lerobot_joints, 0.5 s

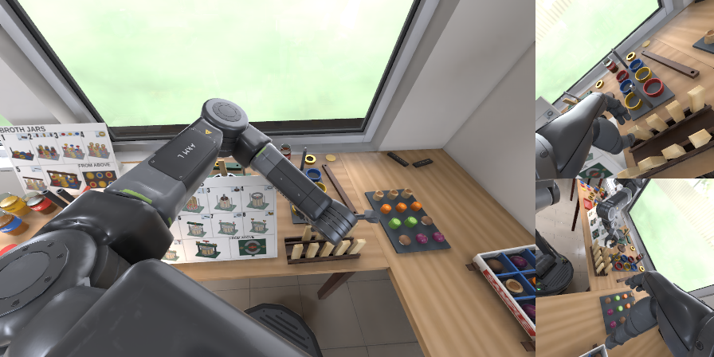R joints -47 118 45 75 145 -81 -79, 448 -399 385, 0 0 -100, 17 99 0, 96, tips 15 -12 123, 21 106 124, 4 106 125, -13 107 122, -28 104 102. L joints 87 14 -113 113 51 -96 137, 391 48 142, 0 0 -100, -85 -53 0, 24, tips 15 -27 125, 23 -66 125, 6 -66 125, -10 -40 66, -21 -39 60. Torso joints 374. Base. Head 27 48. Camera 63 34 684, 59 31 -75, 46 -89 0
{"right_j1.pos": -46.7, "right_j2.pos": 117.5, "right_j3.pos": 44.6, "right_j4.pos": 74.6, "right_j5.pos": 145.3, "right_j6.pos": -81.2, "right_j7.pos": -78.9, "right_grip.pos": 100, "right_thumb_x.pos": 15.0, "right_thumb_y.pos": -12.0, "right_thumb_z.pos": 123.1, "right_index_x.pos": 21.1, "right_index_y.pos": 105.6, "right_index_z.pos": 124.2, "right_middle_x.pos": 4.0, "right_middle_y.pos": 106.3, "right_middle_z.pos": 125.3, "right_ring_x.pos": -12.5, "right_ring_y.pos": 106.7, "right_ring_z.pos": 121.6, "right_little_x.pos": -28.1, "right_little_y.pos": 104.4, "right_little_z.pos": 102.2, "left_j1.pos": 86.8, "left_j2.pos": 14.3, "left_j3.pos": -113.3, "left_j4.pos": 113.1, "left_j5.pos": 50.9, "left_j6.pos": -96.2, "left_j7.pos": 137.4, "left_grip.pos": 25, "left_thumb_x.pos": 14.8, "left_thumb_y.pos": -27.5, "left_thumb_z.pos": 124.7, "left_index_x.pos": 23.4, "left_index_y.pos": -66.5, "left_index_z.pos": 125.2, "left_middle_x.pos": 6.1, "left_middle_y.pos": -66.0, "left_middle_z.pos": 125.3, "left_ring_x.pos": -9.7, "left_ring_y.pos": -40.3, "left_ring_z.pos": 65.8, "left_little_x.pos": -21.0, "left_little_y.pos": -38.8, "left_little_z.pos": 59.7, "t1.pos": 373.7, "forward.pos": 0.0, "left.pos": 0.0, "turn_left.pos": 0.0, "pan.pos": 27.2, "tilt.pos": 48.1}

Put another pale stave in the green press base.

{"right_j1.pos": -46.7, "right_j2.pos": 117.5, "right_j3.pos": 44.6, "right_j4.pos": 74.5, "right_j5.pos": 145.3, "right_j6.pos": -81.2, "right_j7.pos": -78.9, "right_grip.pos": 100, "right_thumb_x.pos": 14.9, "right_thumb_y.pos": -12.0, "right_thumb_z.pos": 123.1, "right_index_x.pos": 21.1, "right_index_y.pos": 105.6, "right_index_z.pos": 124.3, "right_middle_x.pos": 3.9, "right_middle_y.pos": 106.3, "right_middle_z.pos": 125.3, "right_ring_x.pos": -12.6, "right_ring_y.pos": 106.7, "right_ring_z.pos": 121.6, "right_little_x.pos": -28.2, "right_little_y.pos": 104.3, "right_little_z.pos": 102.2, "left_j1.pos": 84.4, "left_j2.pos": 13.9, "left_j3.pos": -115.0, "left_j4.pos": 111.6, "left_j5.pos": 48.2, "left_j6.pos": -94.8, "left_j7.pos": 137.6, "left_grip.pos": 25, "left_thumb_x.pos": 14.8, "left_thumb_y.pos": -28.2, "left_thumb_z.pos": 124.7, "left_index_x.pos": 23.4, "left_index_y.pos": -66.5, "left_index_z.pos": 125.1, "left_middle_x.pos": 6.1, "left_middle_y.pos": -66.1, "left_middle_z.pos": 125.3, "left_ring_x.pos": -9.8, "left_ring_y.pos": -40.4, "left_ring_z.pos": 65.2, "left_little_x.pos": -20.8, "left_little_y.pos": -38.8, "left_little_z.pos": 59.8, "t1.pos": 373.7, "forward.pos": 0.1, "left.pos": -0.2, "turn_left.pos": 0.0, "pan.pos": 27.1, "tilt.pos": 48.1}
